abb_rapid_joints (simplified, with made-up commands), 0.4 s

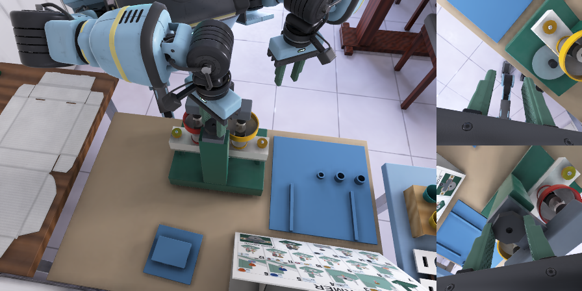R joints 159 15 -106 80 125 -92 128, 521 -59 353, 0 0 -100, -93 -37 0, 38. L joints 150 39 -87 105 116 -103 68, 452 166 344, 0 0 -100, -4 -100 0, 35. Torso joints 330. Base. Camera 859 -180 871, -47 18 -86, 38 93 -1
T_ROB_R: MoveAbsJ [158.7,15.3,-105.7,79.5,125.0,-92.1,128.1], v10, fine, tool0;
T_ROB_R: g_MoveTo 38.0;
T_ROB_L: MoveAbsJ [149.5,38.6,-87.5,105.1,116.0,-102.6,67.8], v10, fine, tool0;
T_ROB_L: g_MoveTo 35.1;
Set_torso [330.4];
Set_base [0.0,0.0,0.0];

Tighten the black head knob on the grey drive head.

T_ROB_R: MoveAbsJ [158.7,15.3,-105.6,79.6,125.0,-92.2,127.6], v10, fine, tool0;
T_ROB_R: g_MoveTo 52.5;
Set_base [0.0,0.1,0.0];
